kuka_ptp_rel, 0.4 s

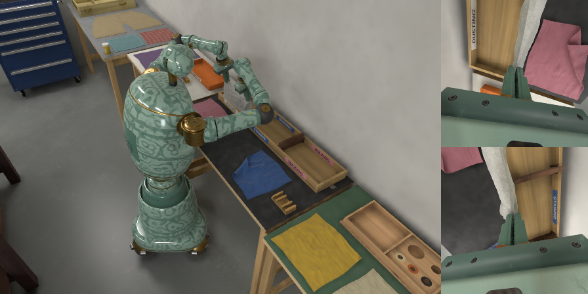R joints 106 17 -72 100 133 -136 41, 515 -40 207, 23 -1 -97, 97 0 23, 3. L joints 121 43 -89 112 131 -113 17, 512 173 208, 22 0 -97, -97 -1 -22, 3. Torso joints 217. Base. Camera -321 -1174 1155, 37 63 -68, 86 -50 1

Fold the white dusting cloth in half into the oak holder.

R: PTP_REL {A1 -4.82, A2 -11.87, A3 6.55, A4 -18.85, A5 -17.35, A6 -0.66, A7 -12.49}
R: GRIP(5.0)
L: PTP_REL {A1 -6.17, A2 1.24, A3 4.96, A4 -11.19, A5 -10.28, A6 1.59, A7 -14.01}
L: GRIP(4.4)
